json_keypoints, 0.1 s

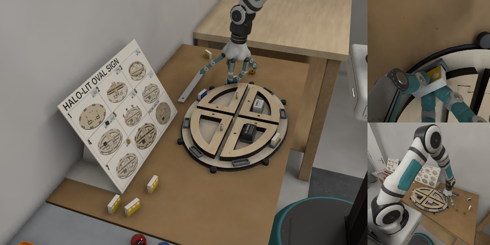R 538 -154 53, 7 4 -100, -53 85 0, 11, tips 0 -12 147, 112 -36 129, 8 12 146, -9 11 147, -112 -36 129. Base. Camera 380 1117 786, 22 -77 -60, -96 -27 -1
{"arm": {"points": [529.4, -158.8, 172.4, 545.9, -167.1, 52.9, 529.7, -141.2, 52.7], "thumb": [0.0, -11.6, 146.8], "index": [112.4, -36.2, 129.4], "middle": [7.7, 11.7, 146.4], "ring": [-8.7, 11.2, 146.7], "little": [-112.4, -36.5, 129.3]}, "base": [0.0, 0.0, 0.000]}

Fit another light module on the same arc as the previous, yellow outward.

{"arm": {"points": [529.1, -159.6, 168.3, 543.0, -163.5, 48.8, 532.3, -146.5, 48.6], "thumb": [0.0, -1.2, 140.8], "index": [112.5, -36.2, 129.4], "middle": [2.6, 3.5, 141.1], "ring": [-4.5, 3.5, 142.0], "little": [-112.4, -36.5, 129.2]}, "base": [0.1, 0.0, 0.000]}
